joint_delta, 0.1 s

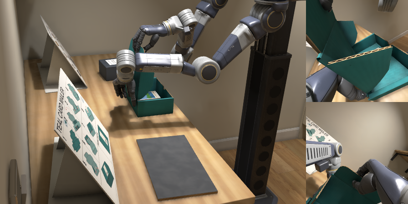R joints -8 33 -44 110 -31 -86 44, 518 16 1091, 56 0 -83, 83 1 56, 0, tips 15 37 124, 21 50 125, 4 50 125, -14 50 123, -28 52 110. L joints -3 54 -10 41 46 -96 -74, 556 41 898, -17 0 -98, 0 100 0, 72, tips 15 -3 124, 22 -90 125, 4 -91 125, -12 -91 122, -27 -90 109. Torso joints 629. Base. Camera 940 1387 1544, -30 -85 -43, -95 32 3

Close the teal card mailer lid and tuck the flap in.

R534406442501355612566500t502517494i499490496m500495497r501495498l501497499 L499504500493500502498501t500500500i500500500m500500500r500500500l499497499 B500500500
